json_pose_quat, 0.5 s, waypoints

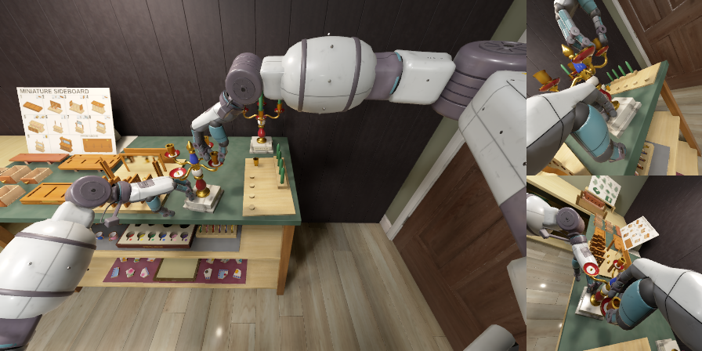R 739 -105 228, 1 -1 -100, 75 66 0, 24, tips 21 36 154, 34 80 155, 9 81 154. L 769 41 42, 13 -34 -93, -30 88 -36, 61, tips 22 -17 153, 30 -99 155, 5 -99 154. Base. Head -24 40. Camera 217 -35 561, 71 -32 -63, -41 -91 0
{"right": {"position": [0.739, -0.105, 0.228], "rotation": [0.008, 0.413, 0.911, -0.004], "gripper": 0.024, "thumb": [0.021, 0.036, 0.154], "index": [0.034, 0.080, 0.155], "middle": [0.009, 0.081, 0.154]}, "left": {"position": [0.769, 0.041, 0.042], "rotation": [0.037, -0.160, 0.970, -0.180], "gripper": 0.061, "thumb": [0.022, -0.017, 0.153], "index": [0.030, -0.099, 0.155], "middle": [0.005, -0.099, 0.154]}, "base": [0.000, 0.000, 0.000], "head": [-0.422, 0.690]}

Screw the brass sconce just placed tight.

{"right": {"position": [0.743, -0.107, 0.226], "rotation": [0.001, 0.060, 0.998, 0.000], "index": [0.033, 0.080, 0.155]}, "left": {"position": [0.769, 0.041, 0.026], "rotation": [0.025, -0.160, 0.974, -0.161], "gripper": 0.058, "middle": [0.006, -0.092, 0.156]}}
